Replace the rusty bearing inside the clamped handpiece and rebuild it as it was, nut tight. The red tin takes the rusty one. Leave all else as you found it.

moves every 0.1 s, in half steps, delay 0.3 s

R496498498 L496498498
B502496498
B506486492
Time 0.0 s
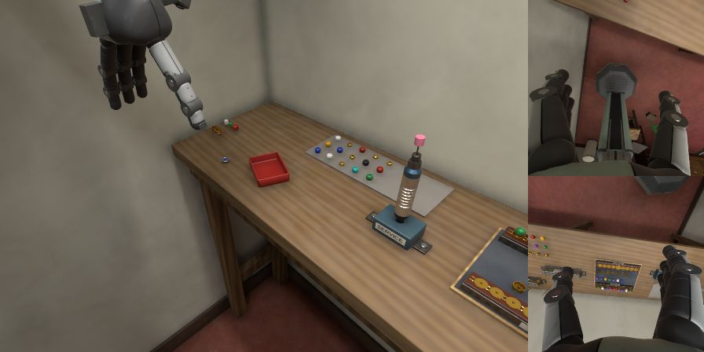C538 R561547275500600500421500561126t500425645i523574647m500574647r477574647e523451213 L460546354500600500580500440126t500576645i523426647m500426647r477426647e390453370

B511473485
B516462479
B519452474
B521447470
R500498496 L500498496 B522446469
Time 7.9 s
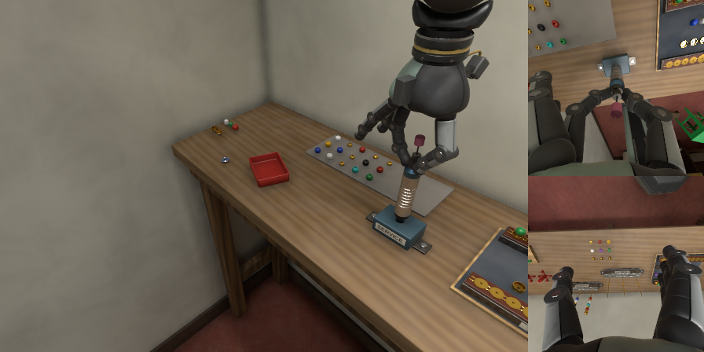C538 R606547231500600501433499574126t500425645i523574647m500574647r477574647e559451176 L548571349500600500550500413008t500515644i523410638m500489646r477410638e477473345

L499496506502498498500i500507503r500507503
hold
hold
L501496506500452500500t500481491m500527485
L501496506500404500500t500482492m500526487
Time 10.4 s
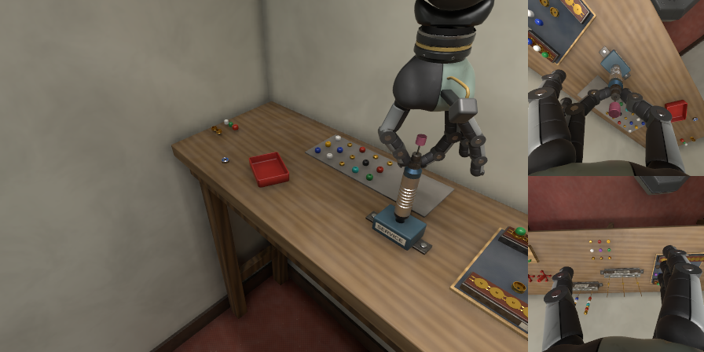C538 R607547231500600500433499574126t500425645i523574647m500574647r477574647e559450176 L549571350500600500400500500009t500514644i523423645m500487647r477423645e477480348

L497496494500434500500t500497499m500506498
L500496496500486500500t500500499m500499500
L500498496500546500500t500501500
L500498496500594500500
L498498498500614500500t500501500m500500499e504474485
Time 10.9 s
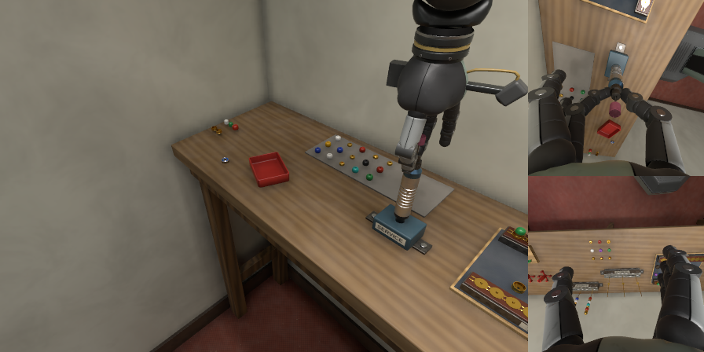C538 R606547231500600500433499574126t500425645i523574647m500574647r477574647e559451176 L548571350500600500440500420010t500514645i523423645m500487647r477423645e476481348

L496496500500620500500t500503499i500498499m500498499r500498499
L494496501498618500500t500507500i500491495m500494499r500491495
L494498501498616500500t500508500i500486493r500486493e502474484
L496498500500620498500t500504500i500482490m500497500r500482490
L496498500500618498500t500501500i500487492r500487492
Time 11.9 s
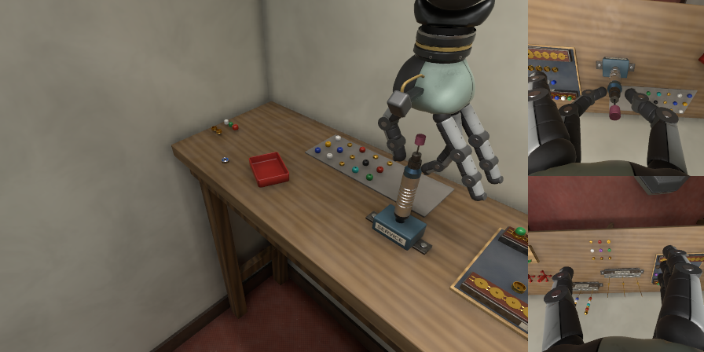C538 R607547231500600500433499574126t500425645i523574647m500574647r477574647e559451176 L549571349500600500445500583026t500522645i523403634m500479647r477403634e477468342

L496500500500610498500i500499499r500499499e504506500
L496498502500612500500e506506497
L496498500500614500500e506504495
L496500498500612500500e505502493
L496498500500610500500e506504495
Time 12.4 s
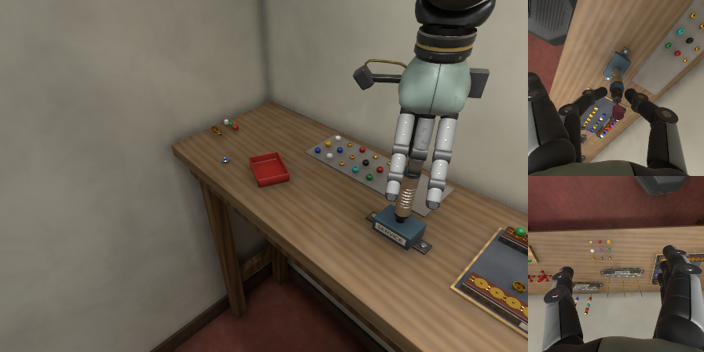C538 R607547231500600501433499574126t500425645i523574647m500574647r477574647e559451176 L549571349500600500537500593025t500522645i523398630m500479647r477398630e477465339

L498498500500612498500e504504498
L498498500500614498500e504506498
L496498500500614500500e504508498
L496498498500610500500e506506497
L496498498500612500500e506504497
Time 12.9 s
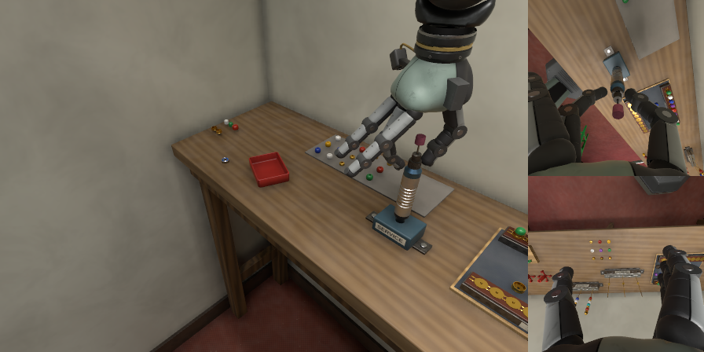C538 R607547231500600501433499574126t500425645i523574647m500574647r477574647e559450176 L549571349500600500599500514025t500522645i523399630m500479647r477399630e478465339

L496498500500612500500e506506497
L498498500500612500500t500498500m500503500e502506498
L498498498500612498500t500496500m500505500
L496498498500598500500t500496500
L494498501500556500500t500496500m500505500
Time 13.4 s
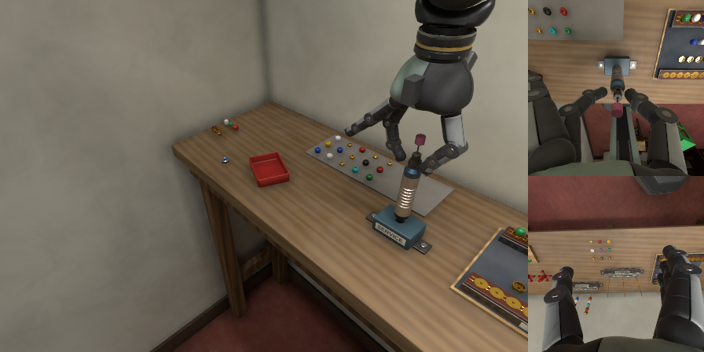C538 R607547231500600500433499574126t500425645i523574647m500574647r477574647e559450176 L549571349500600500550500414025t500522645i523399630m500479647r477399630e478465339

L496498500500518500500t500496500m500505500
Lt500496500m500501500
Lt500496500
L498500500500486500500t500498499i500499499m500506498r500499499e501518510
L498500500500444498500t500493497i500501501m500514494r500501501e500544532
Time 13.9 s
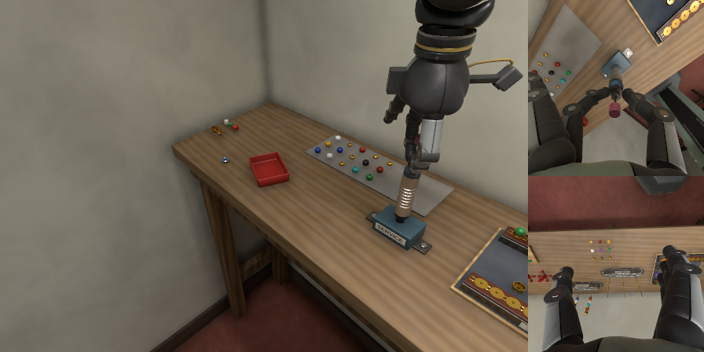C538 R607547231500600501433499574126t500425645i523574647m500574647r477574647e559451176 L549571349500600500486500401015t500518645i523399630m500484647r477399630e478462337

L498498500500406498500t500490495i500505504m500520491r500505504e497560543
L496498500498390500500t500490496i500508506m500518493r500508506
L498498500498386500500i500507506m500516493r500507506
L498498500500386500500t500490496i500507505m500514494r500507505
L498498500502388500500t500491496i500507504r500507504
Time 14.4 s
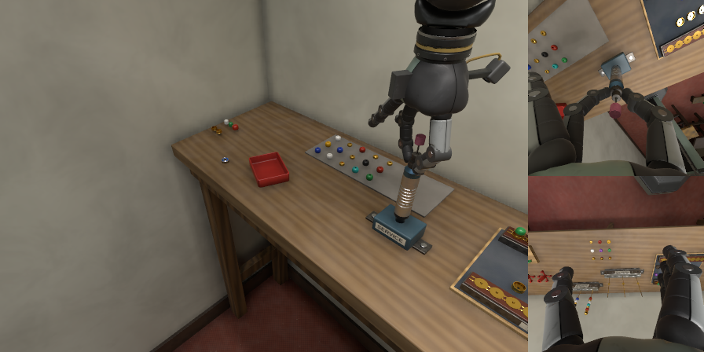C538 R607547231500600501433499574126t500425645i523574647m500574647r477574647e559451176 L549571349500600500523500403012t500516644i523400632m500486646r477400632e477469343

L498498502500388502500i500506504m500514495r500506504
L498498502500388500500i500506504m500513495r500506504e508520499
L498498504500388500500i500507504r500507504e504508498
L496498502500388500500i500504502r500504502e506506495
L496498502500388500500e506506495
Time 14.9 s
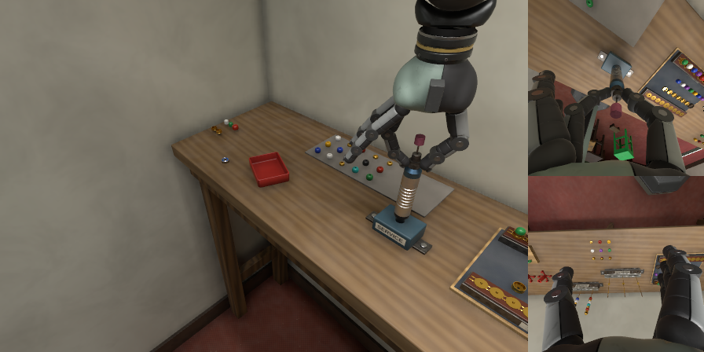C538 R607547231500600501433499574126t500425645i523574647m500574647r477574647e559451176 L549571349500600499596500473012t500516644i523412640m500487646r477412640e477478347

L496498502500386500500t500491497i500502501r500502501e504500496
L494498505500388500500e507500493
L494498503500390502500e507506493
L494498503500388502500e509504491
L494498503500388500500e507500493
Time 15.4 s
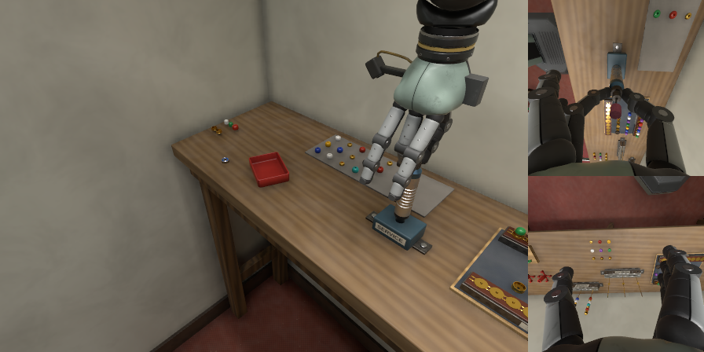C538 R607547231500600501433499574126t500425645i523574647m500574647r477574647e559451176 L549571349500600499571500570012t500516644i523417643m500487646r477417643e477479347

L494498501502388500500e506504495
L492500501500388500500e506502495
L492500501500386500500e504500496
L492498501500388502500e505502493
L494498499500388502500e507508493
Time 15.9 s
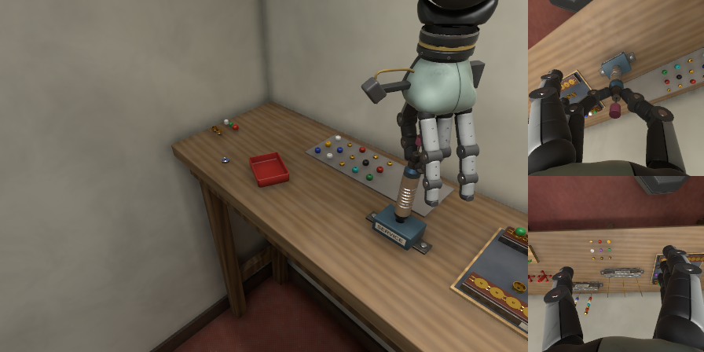C538 R607547231500600500433499574126t500425645i523574647m500574647r477574647e559450176 L550571349500600500475500597012t500516644i523419644m500486647r477419644e477479347

L494500499500388500500e506504495
L494500499500388500500e504502496
L494498497500388500500e506506495
L496500496500388500500e507504493
L496500496500402500500t500495498i500501500m500510496r500501500
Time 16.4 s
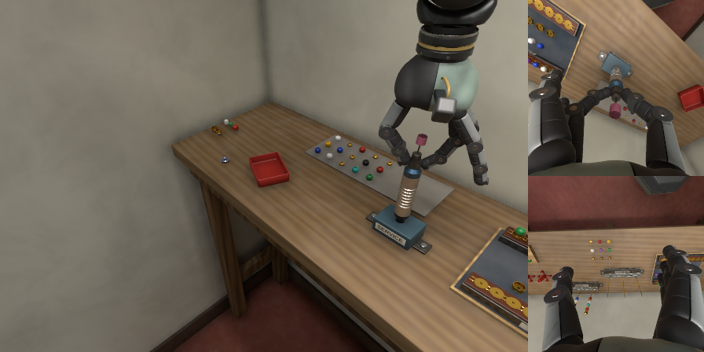C538 R607547231500600500433499574126t500425645i523574647m500574647r477574647e559450176 L549571350500600500403500525012t500516644i523419644m500486647r477419644e477479347

L496498496500444500500t500499499i500501500m500502499r500501500
L498500496498498500500t500501500i500499500m500499500r500499500
L498500498500558500500i500499500r500499500
L498498498500600500500t500501500m500499500e506476483
L496496498500616498500t500501500
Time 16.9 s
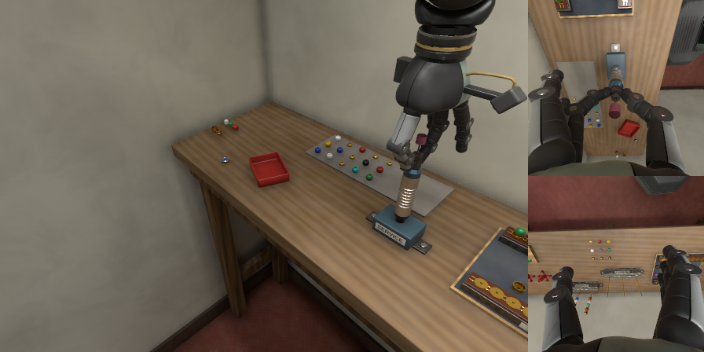C538 R607547231500600500433499574126t500425645i523574647m500574647r477574647e559450176 L549571349500600500417500444012t500516644i523420644m500486647r477420644e477480348

L496498500500618498500t500504500m500497500
L496500500500618500500t500505500m500496500
L496498500500616500500t500504500i500498499r500498499e509472475
L496498500500618500500t500502500i500489493r500489493
L496498500500618498500i500488493r500488493
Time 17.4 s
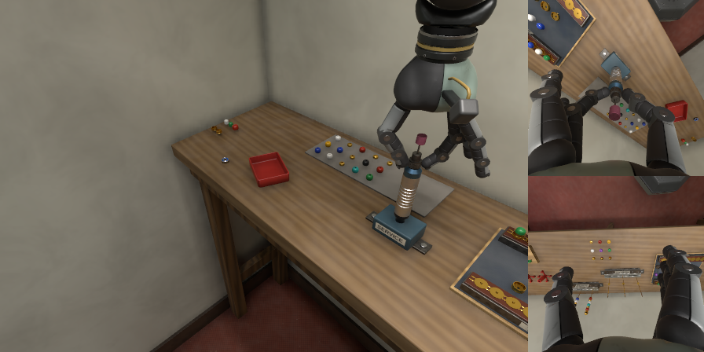C538 R607547231500600501433499574126t500425645i523574647m500574647r477574647e559450176 L549571349500600500403500524017t500518644i523419644m500483647r477419644e477474345

L496498500500616498500i500488492r500488492
L496496500500612500500i500489492r500489492
L496498498500612500500i500495496r500495496e507498489
L496498500500612498500i500495496r500495496e504506500
L496500500500610498500i500496496r500496496e504508500
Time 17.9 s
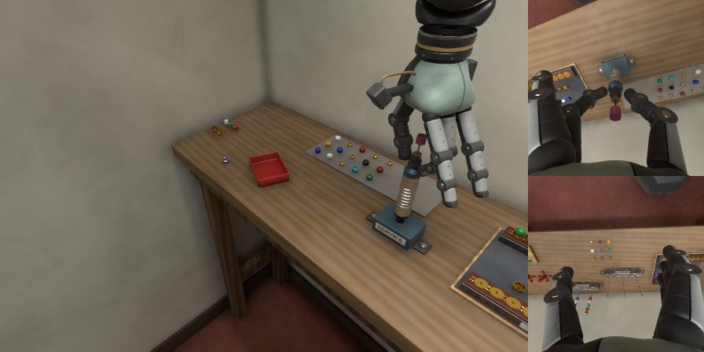C538 R607547231500600500433499574126t500425645i523574647m500574647r477574647e559450176 L549571349500600500467500594024t500521645i523409638m500480647r477409638e478466340

L496498500500610500500i500495496r500495496e506506495
L498498500500614500500e506508497
L498498500500614498500e504506500
L496500498500612498500i500496497e504504498
L496498500500610500500e504504496
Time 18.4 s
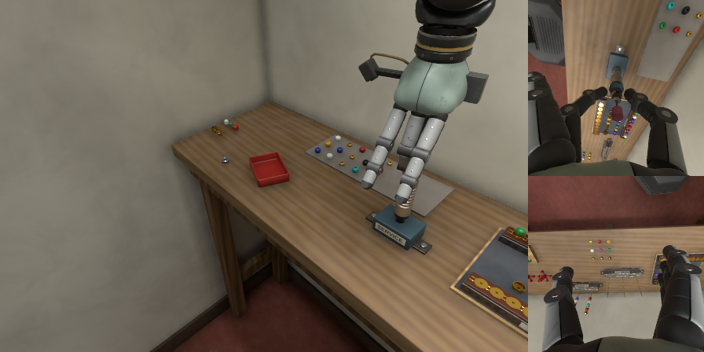C538 R607547231500600500433499574126t500425645i523574647m500574647r477574647e559451176 L549571349500600500573500568024t500521645i523401633m500480647r477400632e478465339

L496498500500612500500e506504495
L496498498500614498500i500499499e504506500
L496498498500614498500e504504498
L496498500500614500500e505504493
L498498500500612500500e504504496
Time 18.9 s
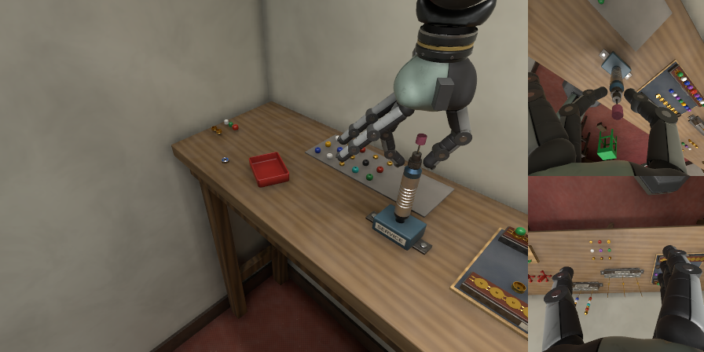C538 R607547231500600500433499574126t500425645i523574647m500574647r477574647e559450176 L549571349500600500595500469024t500521645i523397629m500480647r477398629e478465339

L498498500500612498500e506506497
L496498500500612498500t500498501m500504500
L496500500500614500500t500496501m500506500
L496498498500594500500t500496500
L496498498500548500500t500494500m500506500
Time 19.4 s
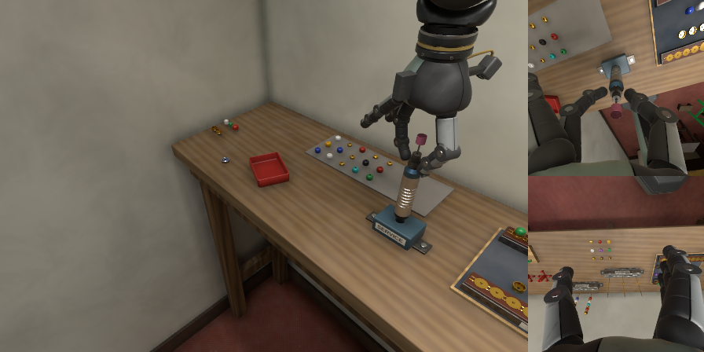C538 R607547231500600501433499574126t500425645i523574647m500574647r477574647e559450176 L549571349500600500518500402024t500521645i523397629m500480647r477398629e478465339

Lt500494500m500501500
Lm500501499
L496498500t500498499i500501501m500505498
L496498500500476498500t500495498i500503503m500511496r500502502
L498498500500430498500t500492496i500506505m500517494r500506505e499524522
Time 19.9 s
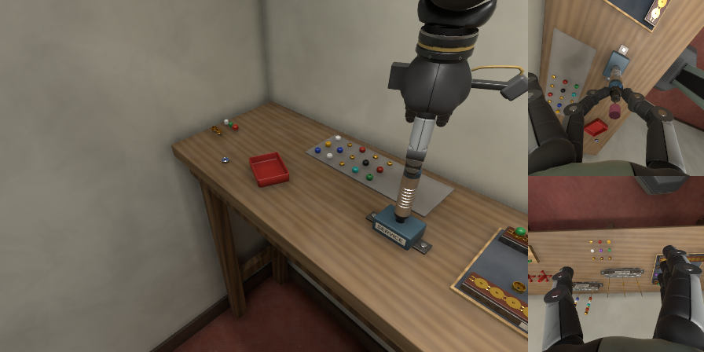C538 R607547231500600501433499574126t500425645i523574647m500574647r477574647e559451176 L549571349500600500455500411014t500516645i523397629m500485648r477398629e479461335

L498498500500396500500t500491496i500506505m500517493e498546536
L498498500500386500500t500490496i500506505r500506505e500558538
L498498500500382500500i500506505r500506505e502560532
L496496500500382500500i500506505m500515494r500506505
L496496500500386500500i500507505r500507505
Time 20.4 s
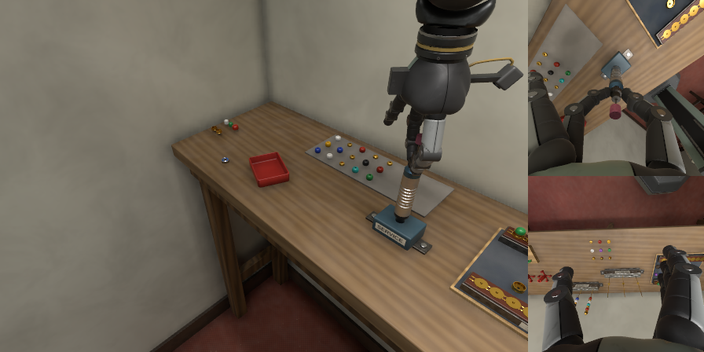C538 R607547231500600501433499574126t500425645i523574647m500574647r477574647e559450176 L549571349500600500488500401011t500515645i523401632m500486647r477401632e478466340

L498498500500388500500
L498498500500388500500
L496496500500386500500i500502501r500502501
L496498500498384500500i500502501r500502501e506514497
L496498500498386500500i500503502r500502501
